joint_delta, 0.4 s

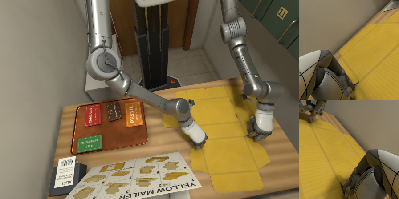R joints 53 27 -101 69 -3 -32 101, 673 -44 14, 13 5 -99, 92 36 14, 0, tips 22 47 87, 19 49 133, 6 47 80, -11 43 72. L joints 27 14 -17 63 33 -40 -16, 730 212 14, 13 -7 -99, -89 44 -15, 0, tips 22 -48 87, 18 -55 136, 6 -47 81, -11 -43 71. Torso joints 866. Base. Camera 807 -281 751, -52 11 -85, 32 94 -7

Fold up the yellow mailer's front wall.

R518460495381513633456500t500501501i498510504m500500500r500500500 L434481535578386479593500t500500500i501505499m500500500r500500501 B500500500
